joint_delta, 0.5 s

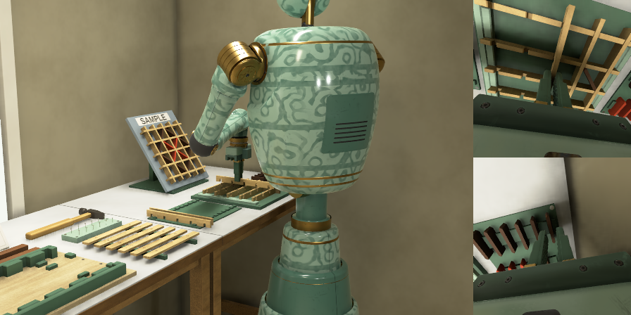R joints 48 14 -34 54 60 -106 23, 564 -251 46, 5 -9 -100, 47 -88 10, 16. L joints 37 7 -57 89 77 -127 131, 395 23 58, 0 1 -100, 47 -88 -1, 6. Torso joints 413. Base. Camera -1448 1177 569, 83 -52 -20, -53 -85 0

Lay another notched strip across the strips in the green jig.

L496501500494487518483494 B500500500
